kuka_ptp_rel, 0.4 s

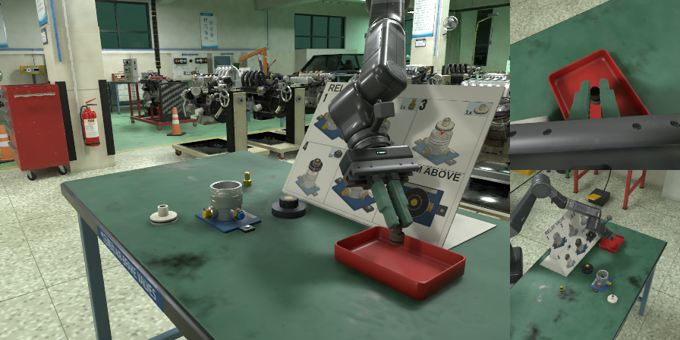R joints 1 45 71 47 29 116, 755 21 880, 65 34 -68, 47 -88 0, 12. Torso joints 354. Camera 1350 -21 1111, -92 -28 -26, -29 96 -3

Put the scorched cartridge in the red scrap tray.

PTP_REL {A1 0.26, A2 2.83, A3 0.14, A4 4.27, A5 -1.77, A6 -4.99}
GRIP(0.0)
